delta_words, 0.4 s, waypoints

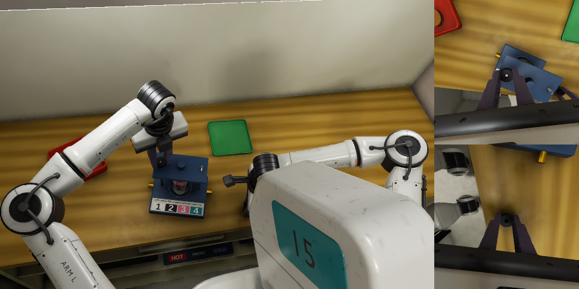R 198 973 385, 1 100 0, 8 0 100, 25. L -63 817 446, 0 100 0, 89 0 45, 25. Camera 990, 9 85 53, 99 -11 0

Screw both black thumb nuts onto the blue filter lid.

R right 0 tipaway 0 close 25 L right 0 cw 50 open 15
